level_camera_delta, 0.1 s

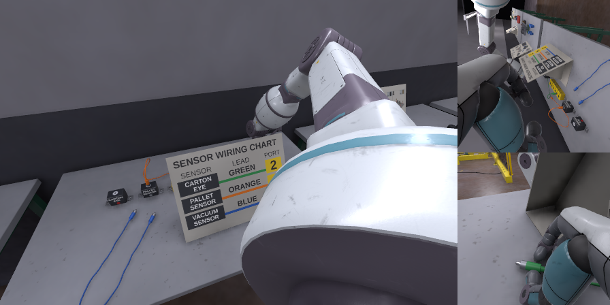R 230 648 615, 50 85 -19, -29 -4 -95, 9, tips 27 37 132, 26 78 135, 9 55 93. L -573 276 63, -6 64 76, -99 6 -13, 15, tips 24 -33 133, 26 -83 135, 9 -54 93. Base. Head -61 39. Camera 646, 0 63 78, 100 0 0

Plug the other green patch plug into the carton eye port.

R501504498499500500497t497501501i501496500m500500500 L500499500500500500501t500501500i500501500m500500500 B500500500
